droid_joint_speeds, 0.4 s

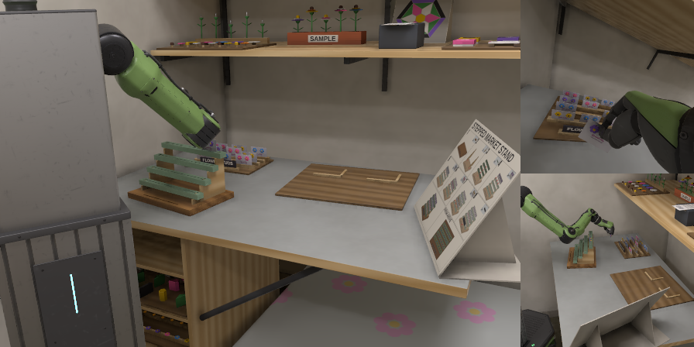R joints 12 44 91 -80 81, 520 -547 143, 27 -14 -95, 20 -96 19, 0, tips 21 47 121, 22 58 126, 5 34 78, -9 33 67. Torso joints 731. Base. Camera -1162 57 559, 86 -42 -30, -45 -89 -3

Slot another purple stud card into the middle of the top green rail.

[-0.57, 0.33, 0.99, -0.59, 0.30, 1.00, 0.000, 0.000, 0.000, 0.000, 0.000, 0.000, 0.000, 0.000, 0.000, 0.000, 0.000, 0.000, 0.000, 0.000, 0.000, 0.000]
